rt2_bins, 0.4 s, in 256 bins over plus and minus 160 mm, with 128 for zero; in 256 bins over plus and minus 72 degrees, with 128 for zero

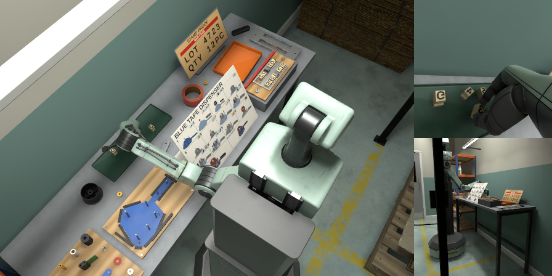R 54 681 899, 2 2 -100, 70 72 2, 7, tips 20 37 148, 21 72 150, 8 52 84, -14 48 75. Base. Camera -392 -62 2296, 40 30 -87, 57 -82 -2

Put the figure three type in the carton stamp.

0 132 126 210 129 128 128 255 128 128 128 128 128 128 128 128 124 128 129 125 128 128 128
